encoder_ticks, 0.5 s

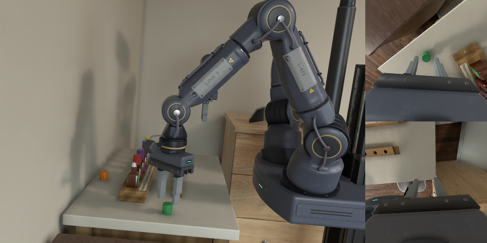R joints -37 6 -43 115 -19 61 4, 359 -282 173, 0 0 -100, 0 -100 0, 40. L joints -14 36 -29 103 -5 42 44, 461 272 47, 0 0 -100, 76 -65 0, 40. Torso joints 497. Base. Camera 434 1077 383, 1 -99 -17, -100 -2 8
1622,2115,1554,3352,1836,2737,2090,40,1884,2453,1716,3214,1990,2526,2546,40,497,0,0,2048

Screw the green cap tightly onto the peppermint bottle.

1622,2114,1554,3352,1836,2737,2090,40,1903,2486,1726,3219,1999,2487,2540,40,497,0,0,2048
